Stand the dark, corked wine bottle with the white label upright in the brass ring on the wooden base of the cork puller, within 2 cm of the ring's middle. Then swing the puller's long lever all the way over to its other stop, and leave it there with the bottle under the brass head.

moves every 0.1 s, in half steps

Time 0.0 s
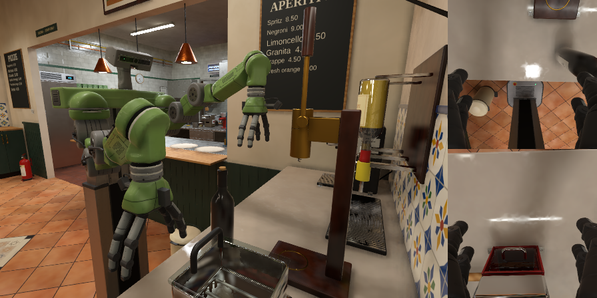C511 R461570355500600500553500585126t518426647i518574647m482574647r482426647e415528414 L525529448500600500447500415126t518574647i518426647m482426647r482574647e473488503

R498498504 L496502508t500499500i500501500m500501500r500499500
R496494505499496498500t500506500i500494500m500494500r500506500 L508516494495500496500t500494500i500506500m500506500r500494500
R493490504495492496500t500512500i500489500m500489500r500511500 L527538475490500492500t500495500i500505500m500505500r500495500e520566480
R489484505493486493500t500511500i500489500m500489500r500511500 L536556464488500489500t500496500i500504500m500504500r500496500e522582478
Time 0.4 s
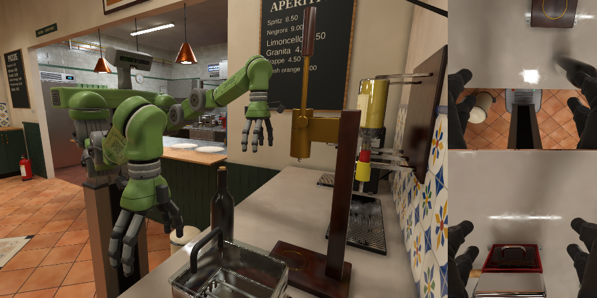C511 R461569355502600499550500587118t518433647i518567647m482567647r482433647e414529415 L528533445503600497447499415122t518569647i518431647m482431647r482569647e475494501

R487474506491478489500t500509499i500490499m500490499r500510499 L538560463487500487500t500497500i500504500m500504500r500496500e513568484
R484468508488472486500t500506500i500489500m500489500r500511500 L527542475487500487500t500497500i500504500m500504500r500496500
R481464510486472486500t500505500i500489500m500489500r500511500 L505516497488502489500t500497500
R483462514485472488500t500505500i500489500m500489500r500511500 L486504514487504487500t500498501i500504501m500504501r500496501
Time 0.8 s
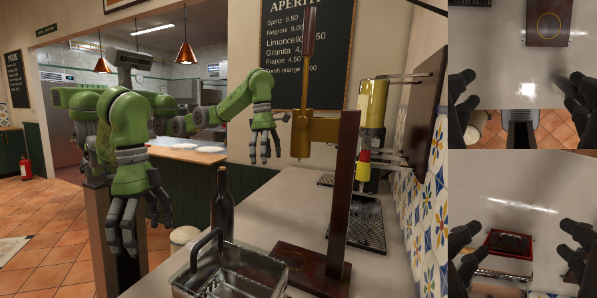C511 R458562356514599490530506595091t518444647i518552647m482552647r482448647e408532419 L534542439512598487446495416113t518565647i518436647m482436647r482564647e478512497

R487464513486474490500t500507500i500496500m500496500r500504500 L473504525483504485500t500489502i500518502m500518502r500482502
R489468512486476490500t500508500i500496500m500496500r500504500 L469508530480506484500t500499500i500503500m500503500r500497500
R490466514485474491500t500501500i500498500m500498500r500502500 L465510530478506481500t500492501i500512501m500512501r500488501
R491462515482472490500t500503500i500486499m500486499r500514499 L459512532477508479500t500505498i500490498m500490498r500510498e458584545
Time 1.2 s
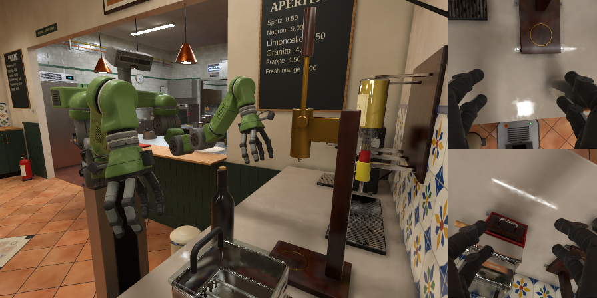C511 R456554358524595482512516598080t518450647i518546647m482546647r482454647e403534423 L528543444525592470442490419095t518558648i518447648m482447648r482553648e474536502

R492458517481472489500t500500499i500498500m500498500r500502500 L453516531477508479500
R493458519479472490500t500502500i500499500m500499500r500501500 L449518529476508478500
R496458519480474492500t500503500i500505500m500505500r500495500 L444524525477508477500
R499458520478474493500 L441532520477508477500
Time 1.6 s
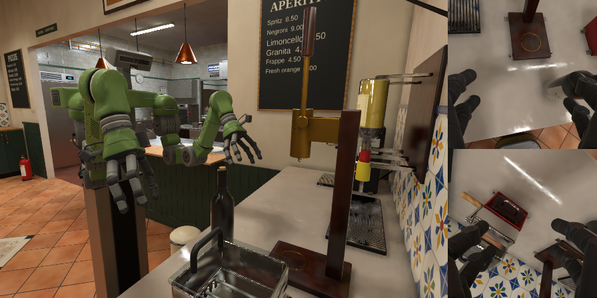C511 R455545361535590473493531595074t518453647i518544647m482544647r482456647e400537427 L516547449539579452435487425111t518564646i518436647m482436647r482564647e463557511

R500458522477474491500 L435538514479510476500e437602542
R503458522476474492500 L429544509479510476500
R503454522475474495500 L423548500481508474500
R504452524475474495500 L422552491483508475500
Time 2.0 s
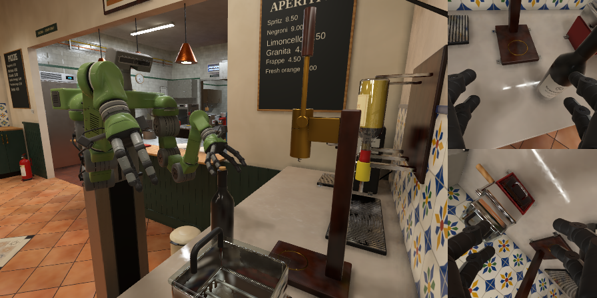C511 R456536365546582466477548584074t518454647i518545646m482545646r482455646e397539431 L501556449549561438427489432112t518564646i518436646m482436646r482564646e448580521

R504456524474476493500 L422558477486510476500
R507458524474478493500 L428558464490510478500
R509458525473478496500 L439554451495508482500
R511460524474480498500 L454548444498506487500
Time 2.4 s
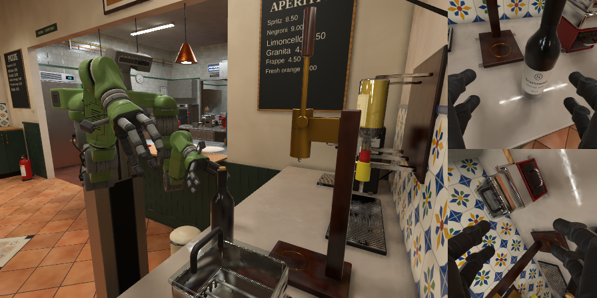C511 R458526370555572459465565568074t518454647i518545646m482545646r482455646e396541434 L486568440554550432422497437112t518564646i518436646m482436646r482564646e433595528

R509470518482486498500 L470534455500506493500
R505480511489490498500 L483520471499504496500
R501490509494496499500 L492510488
R499496506 L497502499
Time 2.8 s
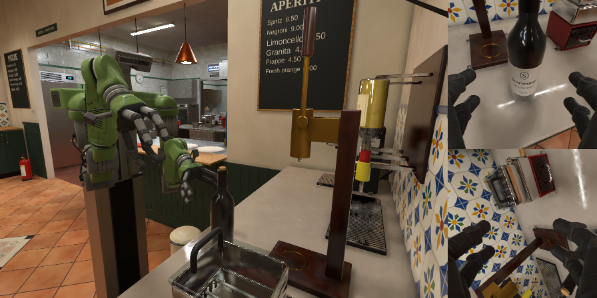C511 R459523371558569457462570560074t518454647i518545646m482545646r482455646e396542435 L483573434554548431421500439112t518564646i518436646m482436646r482564646e431597528

hold
hold
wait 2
R498498504 L501496504
R499496506 L500496507
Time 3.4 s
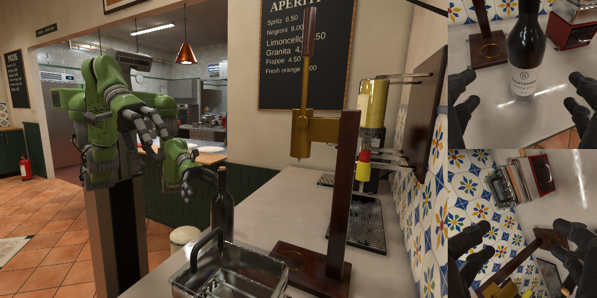C511 R459523371558569457462570561074t518454647i518545646m482545646r482455646e396542435 L483572434553548431421500439112t518564646i518436646m482436646r482564646e431597528

hold
hold
hold
R499498506499498498500 L500500500t500499500i500501500m500501500r500499500
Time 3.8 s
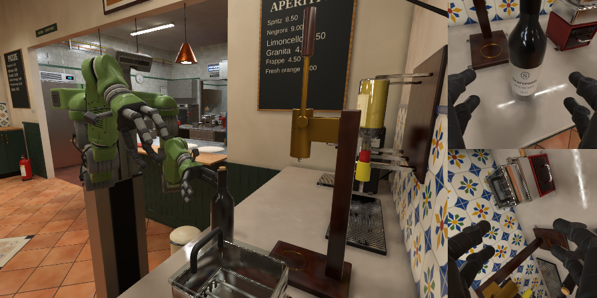C511 R459522372558569457462570560074t518454647i518545646m482545646r482455646e396542435 L483572434554548431421500439112t518564646i518436646m482436646r482564646e431597529

R500492507494496499500e504506495 L504502495t500492500i500505500m500505500r500495500
R505482511490494499500e508508494 L508506490t500493500i500505500m500505500r500495500e504500492
R509470518482488498500e512510497 L517510479t500496500i500505500m500505500r500495500e502496496
R514462524473484499500 L523516470i500506500m500506500r500494500
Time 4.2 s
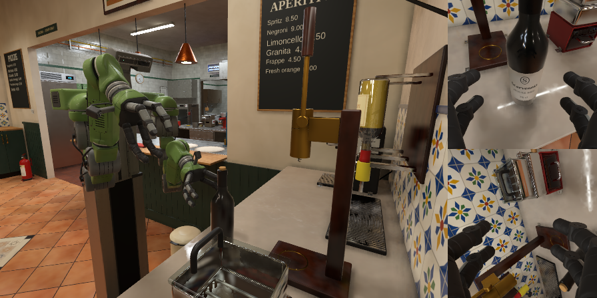C511 R461518374562563454459577550074t518454647i518545646m482545646r482455646e398544434 L486574430554548431421500439099t518557646i518442646m482442646r482558646e432597527

R518458527468482499500e519516497 L525520465i500506500m500506500r500494500e506494491
R519454528467482498500 L526520463500502500500t500498500i500506500m500506500r500494500
R520454527467484498500 L528520462t500497500i500506500m500506500r500494500
R522458526468484499500 L528520462t500496500i500506500m500506500r500494500
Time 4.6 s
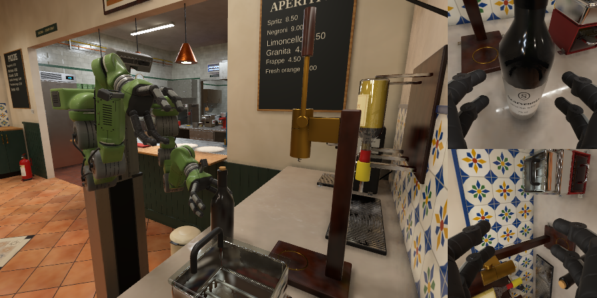C511 R466508379569550448455586524074t518454647i518545646m482545646r482455646e401546435 L492579421553549431421500439089t518555646i518449646m482449646r482551646e434594523

R524456529467484500500 L525518462t500496500i500506500m500506500r500494500
R527456530466486499500 L523518466t500496500i500506500m500506500r500494500
R528456527466488499500 L518514476t500496500i500506500m500506500r500494500
R528456527464490500500 L511506488t500496500i500505500m500505500r500495500
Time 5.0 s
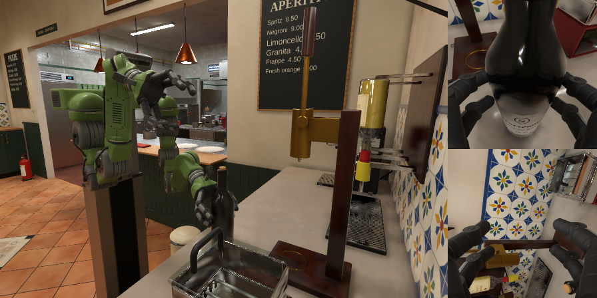C511 R472498384574537444454589496074t518454647i518545646m482545646r482455646e405547438 L497583414553548430421500439077t518550646i518456646m482456646r482544646e437593518

R530456528464490500500 L505502497t500495500i500505500m500505500r500495500
R533458528464490500500 L501500502t500495500i500505500m500505500r500499500
R535460527464492500500 Lt500496500i500505500m500505500
R537460526464494500500 Lt500495500i500505500m500501500
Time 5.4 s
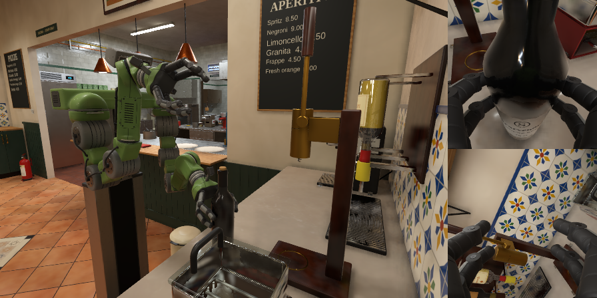C511 R480489389578521441454584470074t518454647i518545646m482545646r482455646e409548442 L497583414553548430421500439066t518544646i518461646m482460646r482543646e437593518

R538462525463494503500 Lt500495500i500505500
R538462525462494501500 Lt500495500i500499500
R539462522464496500500 Lt500495500i500508499m500508499r500491500
R543462522463498503500 Lt500485498i500523495m500523496r500477497
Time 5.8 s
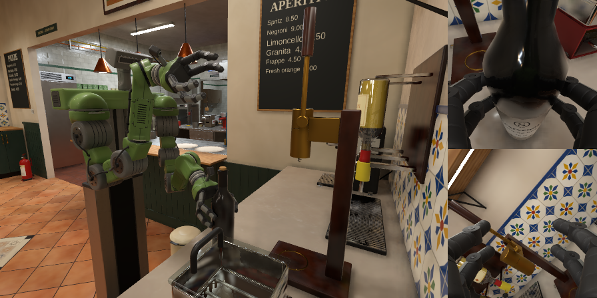C511 R489480394580506440454571447074t518454647i518545646m482545646r482455646e415548445 L497583414553548430420500439062t518541647i518462646m482461646r482542646e437593518

R549462523465498509500 Lt500476495i500537489m500536490r500464491
R551460524467498512500 Lt500474493i500539487m500539488r500462489
R556460523468500517500 Lt500474494
R558460522469500518500e552468506 Lr500462490
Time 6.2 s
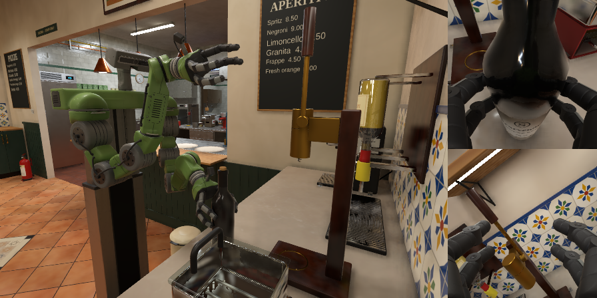C511 R502472398580501440447550431074t518454647i518545646m482545646r482455646e421543449 L498583413553549430421500439060t519539646i518464646m482462646r482541646e437592518

R560462522470498520500
R565464519471500522500
R568466515471500522500
R568468515470498520500
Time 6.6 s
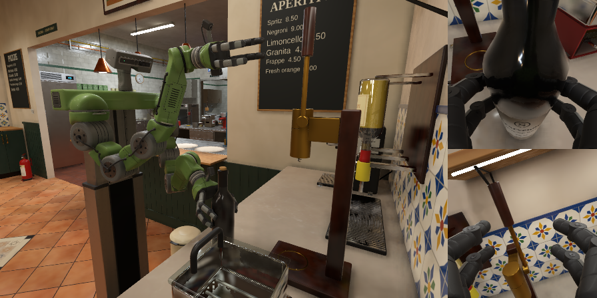C511 R517465401580501440441524423074t518454647i518545646m482545646r482455646e431533451 L498583413553549430421500439060t519539646i518464646m482462646r482541646e438593517

R568470512470500520500
R567474511472500519500
R550482507478498514500
R532490505487498509500
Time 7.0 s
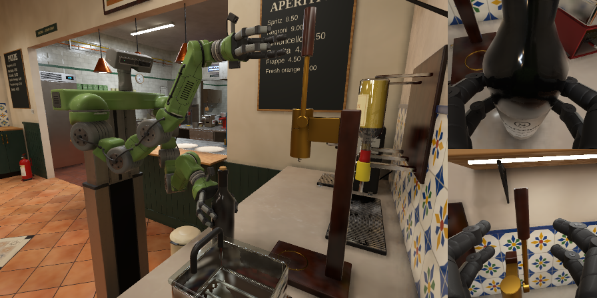C511 R529460402580500440440503420074t518454647i518545646m482545646r482455646e436523453 L498583414553548430420500439060t519539646i518464646m482462646r482541646e438593518

R514494503493500504500
hold
hold
hold
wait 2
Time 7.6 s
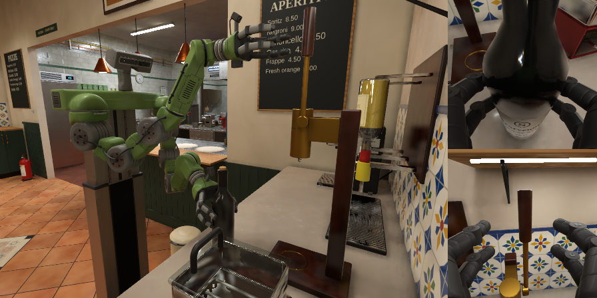C511 R531459402580500440440500420074t518454647i518545646m482545646r482455646e436521453 L498583414553548430420500439060t519539646i518464646m482462646r482541646e438593518

L498492504e499488503
L498482504
L498468504
L498454504
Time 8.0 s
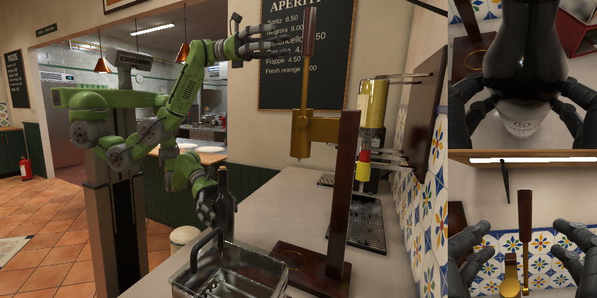C511 R531460402580500440440500420074t518454647i518545646m482545646r482455646e436521453 L498583414553549431420500439059t518539646i518464646m482462646r482541646e437591518

L498452504
L494462506
L496474505
hold
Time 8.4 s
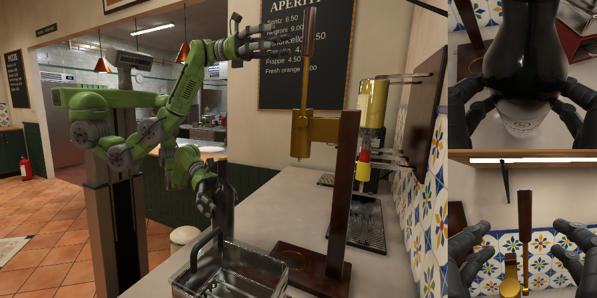C511 R531460402580500440440500420074t518454647i518545646m482545646r482455646e436521453 L497575414553548430420500439059t518539646i518464646m482462646r482541646e438589516

L498492504
hold
hold
hold
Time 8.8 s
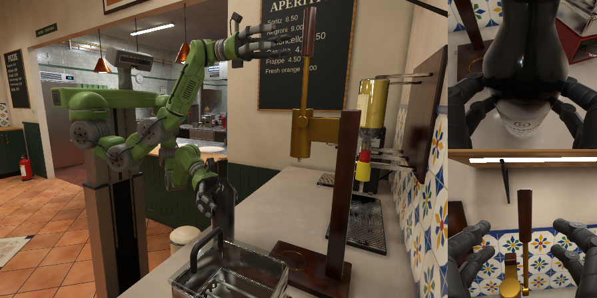C511 R531460402580500440440500420074t518454647i518545646m482545646r482455646e436521453 L498575414553548430420500439059t518539646i518464646m482462646r482541646e438589516

L493490504
hold
hold
hold
R502500499t500505500i500495500m500495500r500505500 L510492501
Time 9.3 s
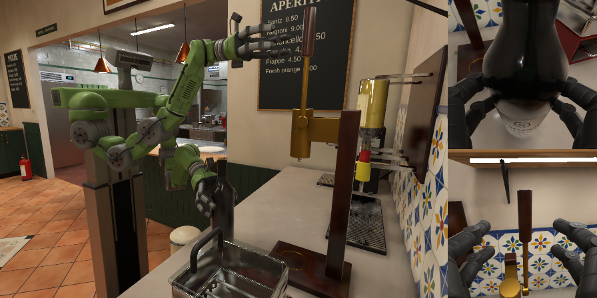C511 R531460402580500440440500420074t518454647i518545646m482545646r482455646e436521453 L497575414553548430420500439059t518539646i518464646m482462646r482541646e438589516

R510500493 L528492496500498500500
R521504484t500505500i500495500m500495500r500505500 L554494488500494500500
R531506475t500505500i500495500m500495500r500505500 L574496482500494500500
R538508470t500505500i500495500m500495500r500505500 L588494480500492500500
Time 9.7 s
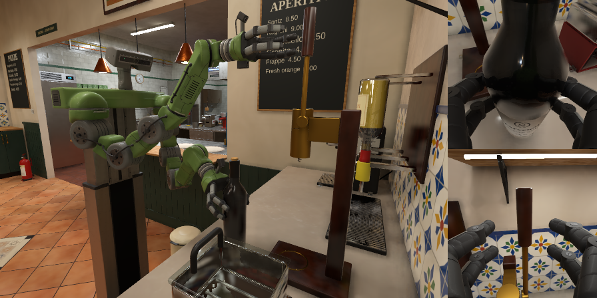C511 R536461398580500440440500420063t518461647i518539646m482539646r482461646e438519451 L509575410555549432422500437059t518539646i518464646m482462646r482541646e444585511

R538506470t500505500i500495500m500495500r500505500 L592492480501492502500
R536506471t500505500i500495500m500495500r500505500 L592492480498490501500
R533504471t500505500i500495500m500495500r500505500 L590490481498490501500
R532504472t500505500i500495500m500495500r500505500 L582490482500492500500
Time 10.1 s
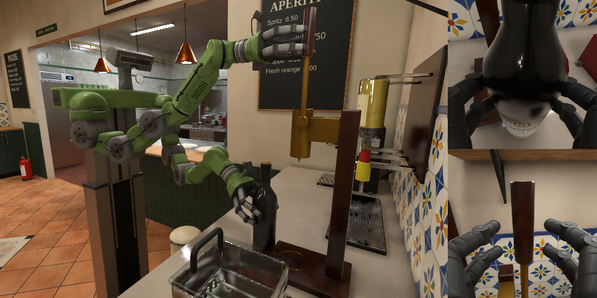C511 R546463390580501440440500420050t518467647i518533647m482533647r482467647e440513448 L530576405559550437427499432059t518539646i518464646m482462646r482541646e454576504

R529504476t500505500i500495500m500495500r500505500 L574488485499494498500
R521504484t500505500i500495500m500495500r500505500 L562490488
R509502492t500505500i500495500m500495500r500505500 L549488491498498501500
R500498500t500505500i500495500m500495500r500505500 L533490495
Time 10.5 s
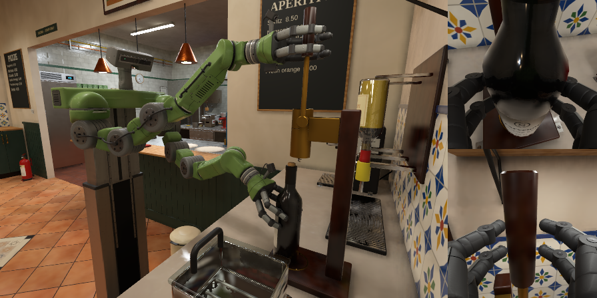C511 R552465385580500440440500420038t518474647i518528647m482528647r482472647e441508446 L545576401560551439429499429059t518539646i518464646m482462646r482541646e463566499

Rt500505500i500495500m500495500r500505500 L519492500
Rt500505500i500495500m500495500r500505500 L507498503
Rt500505500i500495500m500495500r500505500 L498500504499500498500
Rt500505500i500495500m500495500r500505500 L493502504
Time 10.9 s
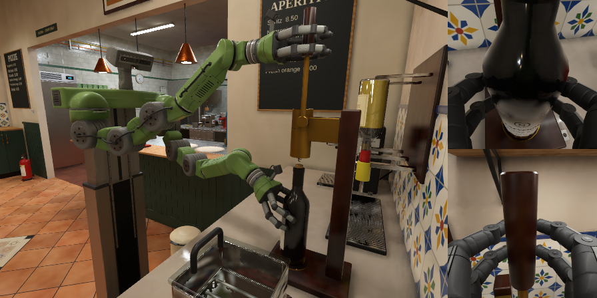C511 R552464385580500440440500420025t518480647i518522647m482522647r482478647e441508446 L549578400561551439429499429059t518539646i518464646m482462646r482541646e464564499

Rt500505500i500495500m500495500r500505500 L495498503
Rt500505500i500495500m500495500r500505500
Rt500505500i500495500m500495500r500505500
Rt500505500i500495500m500495500r500505500
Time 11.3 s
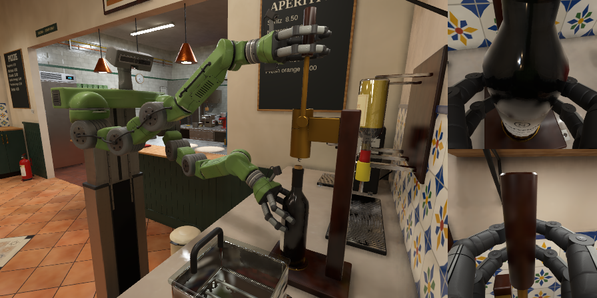C511 R552464385580500440440500420013t518487647i518516647m482516647r482484647e441508446 L549578400561550438429499429059t518539646i518464646m482462646r482541646e464564499

Rt500505500i500495500m500495500r500505500
Rt500505500i500495500m500495500r500505500
Rt500505500i500495500m500495500r500505500
R494498506500502500500t500505500i500495500m500495500r500505500
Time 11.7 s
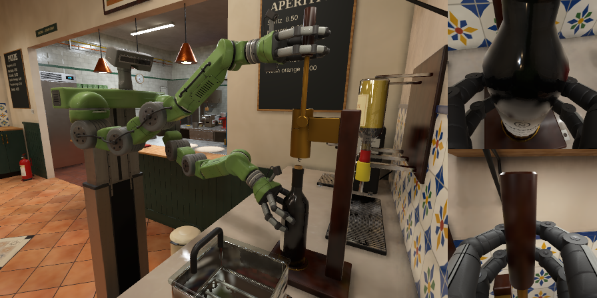C511 R552464385580500440440500420002t518492647i518511647m482511647r482489647e441508446 L549578400561550438429499429059t518539646i518464646m482462646r482541646e464564499

Rt500503500i500495500m500495500r500505500
R494496506t500502499i500496499m500497499r500503499
Rt500511495i500484493m500486493r500514493
Rt500506498i500493497m500494497r500506497
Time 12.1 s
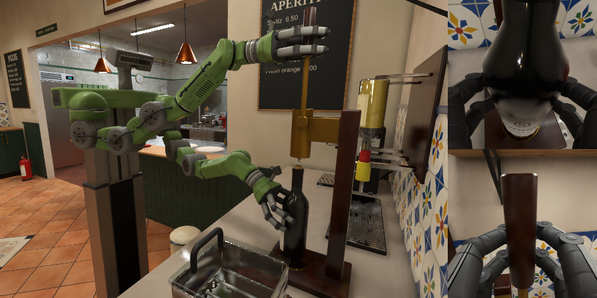C511 R551464385579500439439500421000t518496646i518507647m482506646r482494646e441508446 L549578400561550439429499429059t518539646i518464646m482462646r482541646e464564499

Rt500504498
Ri500495497m500496498r500504498 L498500504t500487498i500520496m500520497r500480497
Lt500499500i500501500m500501500r500499500
Rt500503498 L498500504t500501500i500499500m500499500r500501500
Ri500495498 Lt500501500i500499500m500499500r500501500
Lt500501500i500498500m500498500r500501500
Lt500501500i500498500m500498500r500502500
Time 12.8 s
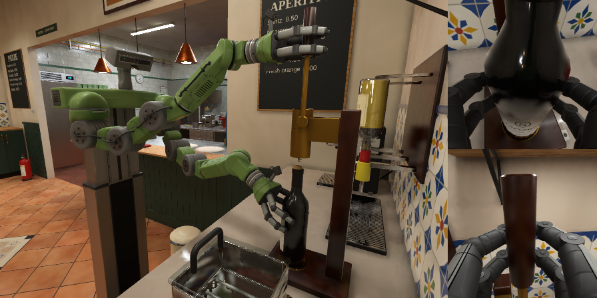C511 R551464385579500439439500421000t518495646i518508646m482506646r482494646e442507446 L549578400561550438429499429065t518543646i518462646m482460646r482544646e464564499

Rm500496498r500504498 Lt500507500i500489500m500491500r500508500
Lt500513500i500486500m500488500r500512500
Lt500509500m500490500r500508500
Lt500503500r500502500
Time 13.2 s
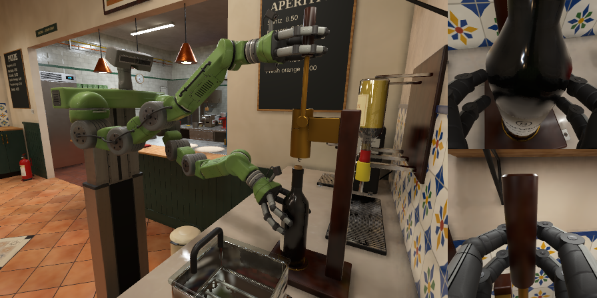C511 R551464385579500439439500421000t518495646i518508646m482506646r482494646e442507446 L549578400561550438429499429089t518554647i518449647m482449647r482554647e464564499

Rt500503499i500496498
Rm500497499r500503499
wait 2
R492498506498500497500 L493498507
R483498511496502493500t500502498 L484496515
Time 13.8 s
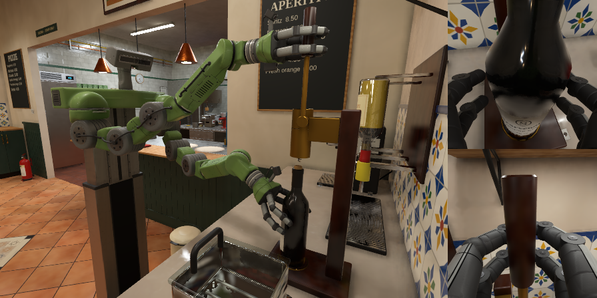C511 R551464385579499439439500421000t518495646i518508646m482507646r482493646e442509446 L548578400561550438429499429090t518553647i518448646m482448646r482553647e464565499

R468500521494508487500 L471494529
R449498531490512478500 L457492543
R438500536486514471500 L446490557
R432502535486516468500t500514494i500485493m500484492r500516492 L443488562
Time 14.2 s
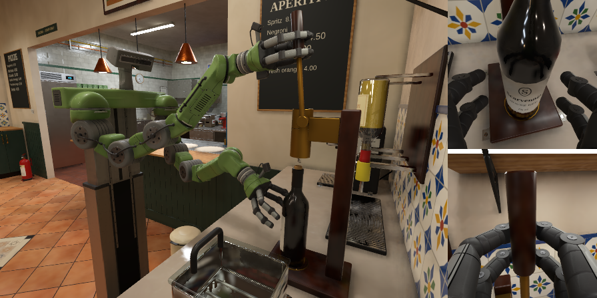C511 R543464391574484434434504425000t518493646i518506646m482507646r482493646e442526450 L540577409561550438429499429090t518553647i518448646m482448646r482553647e458575505

R434508534488514467500t500522488i500473484m500473483r500527483 L450488569500496500500
R437512532488512467500t500526485i500469479m500468478r500532478 L466486580503492501500
R441520530487510466500m500468479r500531479 L480486590503488501500
R442526529484504465500r500530480 L489484596501486502500
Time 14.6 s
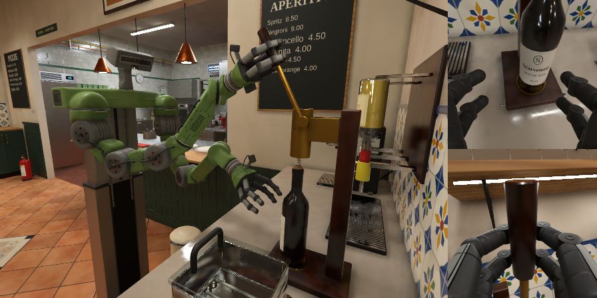C511 R530467398561461431429514431000t518494646i518504645m482505645r482496645e439547455 L533575426564550442433499426090t518553647i518448646m482448646r482553647e452583515

R447534528483502468500t500526485i500470480r500531480 L495482597504486502500
R448540527483500468500 L496480599504484502500
R452544525482498466500 L496482599501484502500
R453550524482498466500 L497482600503484501500
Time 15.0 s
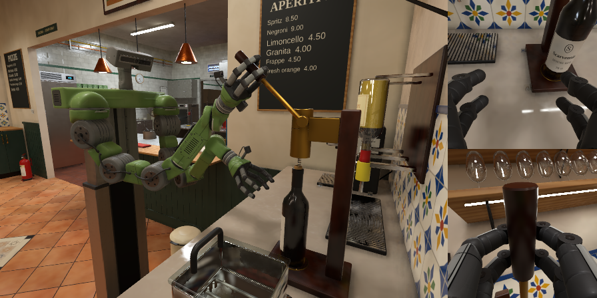C511 R519475404548439437434521428000t518495646i518504645m482505645r482496645e434566457 L532571448569552449441499419090t518553647i518448646m482448646r482553647e449588525

R458554520483498468500 L497482600504484502500
R463558517482498466500 L497482600504484502500
R468562514481498467500 L497482598504484502500
R473566513481498467500 L498482595501484502500
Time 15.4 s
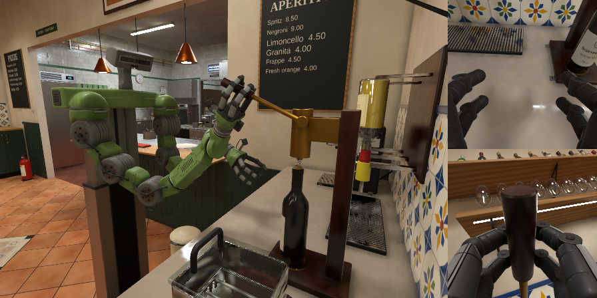C511 R511486409532421447441526424000t518495646i518504645m482505645r482496645e429581458 L532567470573553458450499413090t518553647i518448646m482448646r482553647e446589533

R478568510481498467500 L499486578501488502500
R483570507482498469500 L498490554503492501500
R488570503482498469500 L498494530503494501500
R493568500481498472500 L499496513
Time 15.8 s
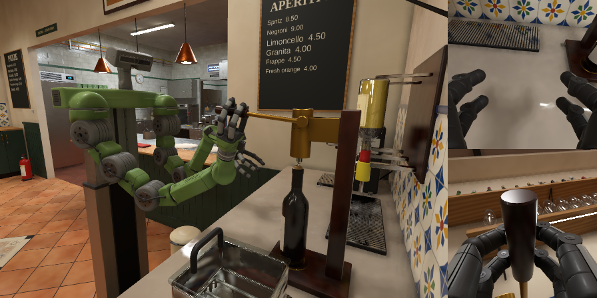C511 R506500412513409460449528419000t518495646i518504645m482505645r482496645e428584456 L532565483576554463456499410090t518553647i518448646m482448646r482553647e445590537

R499560498483496475500 L499498503
R501552497488498479500
R501540497493498486500
R501526497494500492500
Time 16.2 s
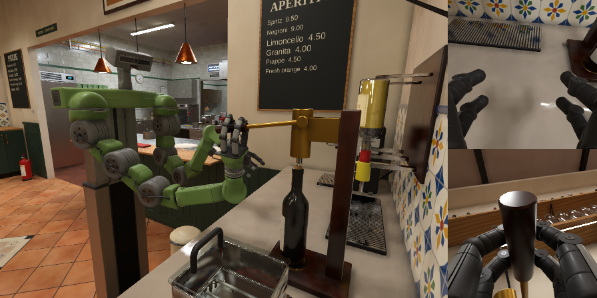C511 R506510412499405470455527415000t518495646i518504645m482505645r482496645e433578454 L532565483576554464457500410090t518553647i518448646m482448646r482553647e445590537

R501516497
R501510497502500499500
hold
hold
